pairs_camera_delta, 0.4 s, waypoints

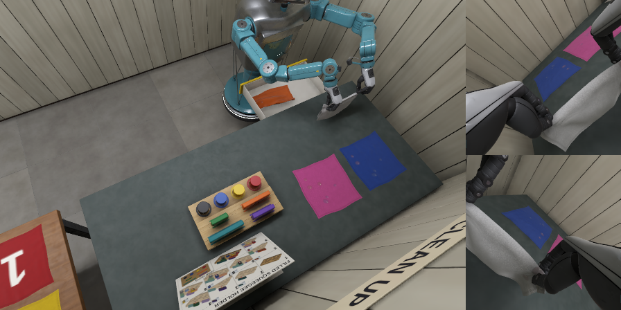R 504 -248 1338, -4 42 91, 48 80 -35, 0, tips 16 32 124, 21 46 124, 5 46 125. L 669 -334 1359, -5 43 90, -48 -80 36, 0, tips 14 -38 122, 21 -44 123, 4 -48 124. Base. Camera 2016, 6 -42 -91

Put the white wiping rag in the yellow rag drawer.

R: position x=-1 y=-1 z=+0 rotation rx=-0.1 ry=+0.2 rz=+0.3 thumb thumb_x=+3 thumb_y=+33 thumb_z=-14 index index_x=-2 index_y=-19 index_z=-11 middle middle_x=+0 middle_y=-10 middle_z=-6 | L: position x=+0 y=+0 z=+0 rotation rx=+0.0 ry=+0.4 rz=+0.7 thumb thumb_x=+5 thumb_y=-24 thumb_z=-11 index index_x=-2 index_y=+16 index_z=-9 middle middle_x=+1 middle_y=+7 middle_z=-5 | base forward=-63 left=-12 turn_left=+0.1
